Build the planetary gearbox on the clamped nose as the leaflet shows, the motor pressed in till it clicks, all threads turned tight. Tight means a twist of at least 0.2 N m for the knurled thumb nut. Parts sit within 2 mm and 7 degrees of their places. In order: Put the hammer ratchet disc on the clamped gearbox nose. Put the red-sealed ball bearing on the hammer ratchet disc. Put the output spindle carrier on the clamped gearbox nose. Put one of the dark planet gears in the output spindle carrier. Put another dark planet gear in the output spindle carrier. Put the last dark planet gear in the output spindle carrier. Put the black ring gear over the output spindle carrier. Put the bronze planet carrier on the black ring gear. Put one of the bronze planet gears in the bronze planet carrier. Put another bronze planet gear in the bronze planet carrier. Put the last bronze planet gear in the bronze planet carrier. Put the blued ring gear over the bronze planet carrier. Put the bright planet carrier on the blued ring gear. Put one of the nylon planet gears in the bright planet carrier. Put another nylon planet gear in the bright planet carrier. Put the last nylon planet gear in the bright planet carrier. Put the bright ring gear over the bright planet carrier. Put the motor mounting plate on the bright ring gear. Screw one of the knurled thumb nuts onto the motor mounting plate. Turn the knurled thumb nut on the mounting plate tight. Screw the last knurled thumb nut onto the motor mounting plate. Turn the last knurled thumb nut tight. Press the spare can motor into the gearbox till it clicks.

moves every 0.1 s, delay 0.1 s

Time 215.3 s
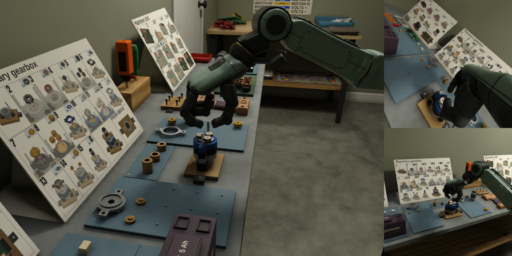C525 R508581430493600499401493484007t522538629i524575631m508553588r487548580e621555442

R499491500
hold
hold
Rt500499501i500502502m499500501
Rt501491510i498512512m499501511
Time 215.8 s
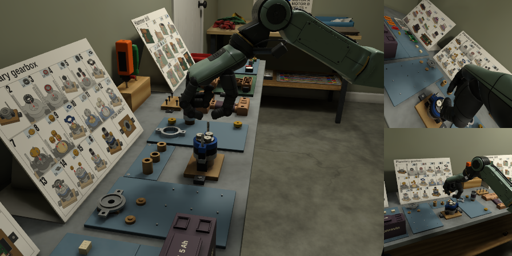C525 R508579430494600499401494484007t522538629i524575631m508552589r487548580e620555442

Rt500475519i499528519m498517541
Rt501459517i503540515m498543555
Rt500464508i508534505m500567542
Rt497478500m502547519
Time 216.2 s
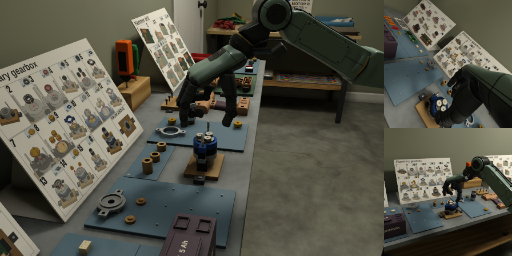C525 R508579430494600499401494484091t523497650i526619651m506595648r487548580e620555442

Rt497490498i505506499m502528502
Ri502503499m501512499
hold
R499494503500502500500t499504501i500496501m500495500
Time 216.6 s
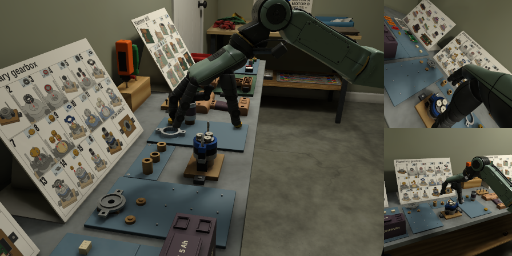C525 R508579430494600499401494484115t520488648i531625649m508625650r487548580e620555442

R497484507499507500500t499508501i500491501m500489500
R494482512499512499500t500511501i500489501m500488500
R492488515500515499500t500511500i500490500m500490500
R491495516500517499500t500510500i500490500m500490500
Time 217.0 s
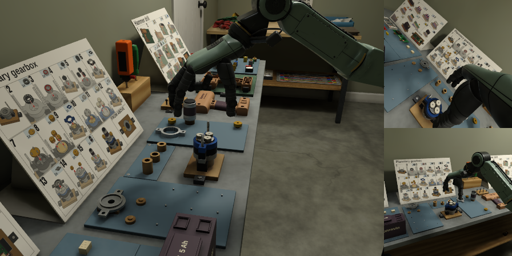C525 R505573435494600499400494500093t520500649i531612650m508611650r487548580e616555442

R491499516500517499500t500510500i500490500m500490500
R491501517500517500500t500510500i500490500m500490500
R491503517500517500500t500509500i500492500m500495500
R491504516500517499500t500502500i500497500m500496500
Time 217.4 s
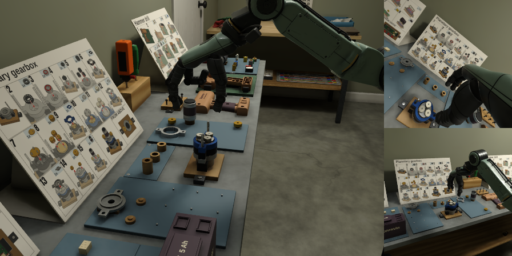C525 R501573442495600499404495527068t520512649i530600650m508599650r487548580e612554442

R491506516501517499500t500502500i500498500
R491507516501517499500r500500499
R491507516500517500500t500506499i500497499m500497499r500500497
R491507517500518500500t500501500i500500499m501500500r500500501
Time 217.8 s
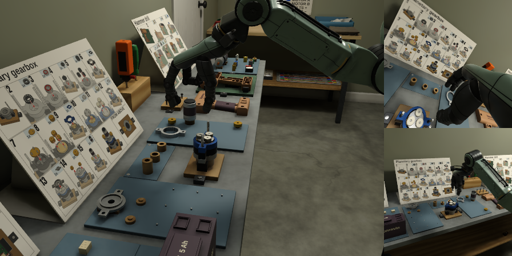C525 R497576449496600500414497551063t520515649i530597650m508597650r487548578e607553441

R491508517500518499500r500500501
R491509516500517499500t500498500i500501500
R491510517500517500500
R491510517501517500500
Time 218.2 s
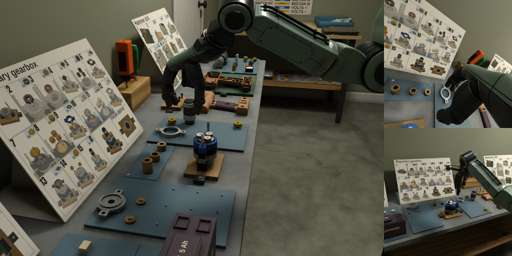C525 R494580457497600500431498572064t520515649i530598650m509597650r487548580e601552441

R492511517501517499500
R491512516500517499500
R491513517500517500500
R491513517500517500500
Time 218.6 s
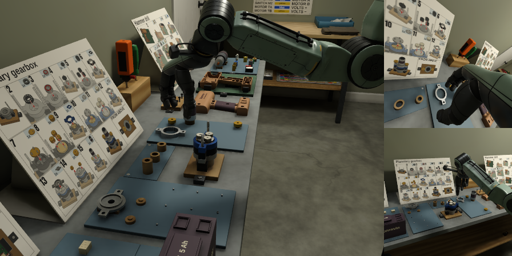C525 R490585465499600501452499588064t520514649i530598650m509597650r487548580e593549441

R491514517500517499500
R491516517500517499500
R491519516500517499500
R493520514500515500500
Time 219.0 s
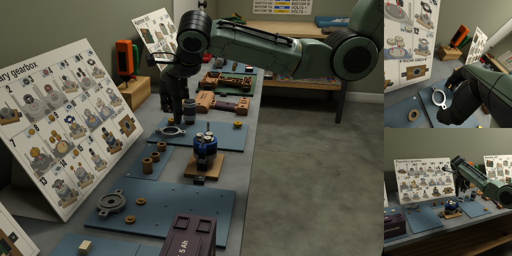C525 R486593472500600500477500597064t520514649i530598650m509597650r487548580e583544443

R495521511500511500500
R497516507500506500500
R499507502
hold
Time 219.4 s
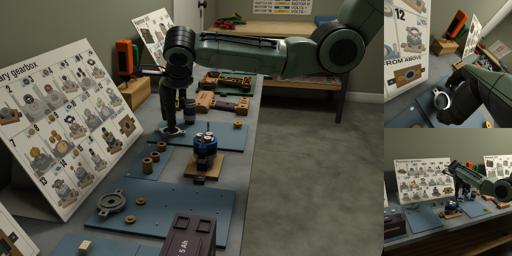C525 R484599475500600500488500599064t520514649i530598650m509597650r487548580e578542444

R501500499500500500500
hold
R500503500
R500510500
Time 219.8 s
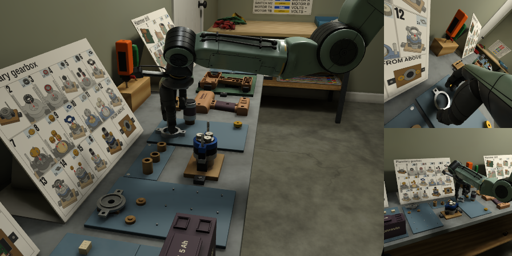C525 R485600475500600500488500599064t520514649i530598650m509597650r487548580e579542443

R500513500
R500511500
R500507500
hold
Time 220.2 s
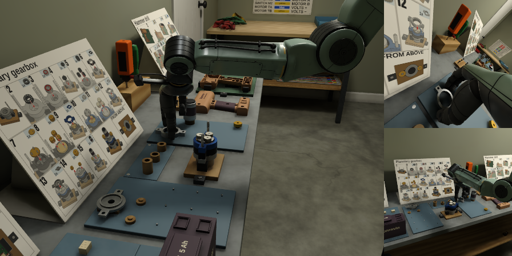C525 R485605475500600500488500599064t520514649i530598650m509597650r487548580e578542443

hold
hold
Rt500504500i500497500m500496500
Rt500506500i500495500m500495500
Ri500495500m500495500
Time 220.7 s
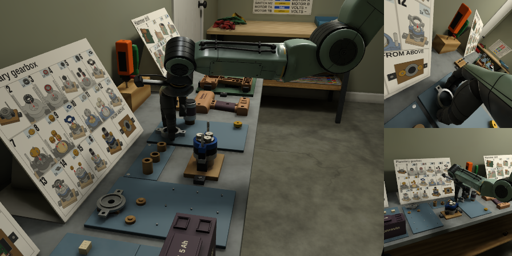C525 R485605475500600500488500599060t520516649i530596650m509595650r487548580e578542443

Rt500504500i500495500m500495500
Rt500499500i500496500m500495500
Ri500496500m500499500
Ri500496500
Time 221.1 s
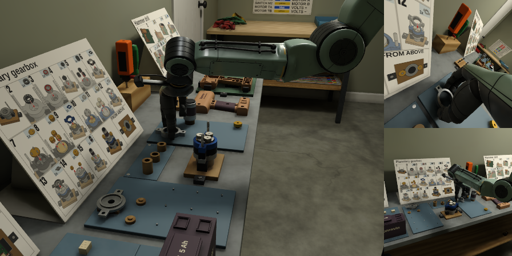C525 R485605475500600500488500599052t520518649i530590650m509590650r487548580e578542443

Ri500499500
Rt500507499i500499500m499496499r500500499
Rt501513498i500496499m499493498r500500497
Rt501517498i499494499m500492498r500500496
Rt501515498i499493499r500500496
R500496500t501515498i499492499m500491498r500500497
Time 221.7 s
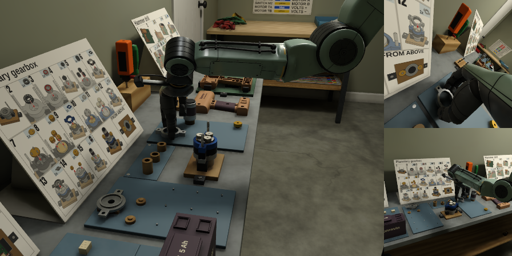C525 R485605475500600500488500599049t520521648i530588650m508589650r487548576e578542443

R500490500r500500497
R500485500r500501497
R500483500
R500487500t500516498m500492498r500501497
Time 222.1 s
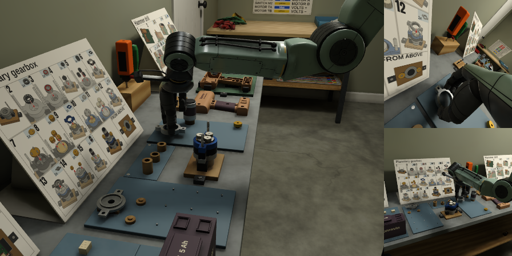C525 R485600475500600500488500599049t520520648i530588650m508588650r487549572e579542443

R500494500
Rr500501497
hold
hold
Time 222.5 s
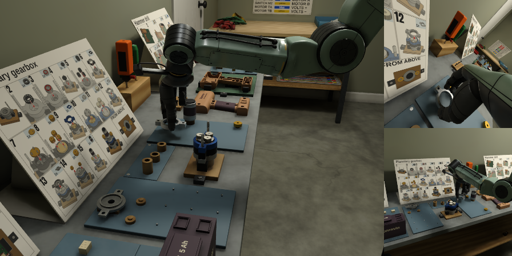C525 R485598475500600500488500599049t519520649i530588650m508588650r487550568e579542443

R503490495500494500500t501516498r500501499
R506481489500488500500
R508480485500485500500
R509484483500483500500
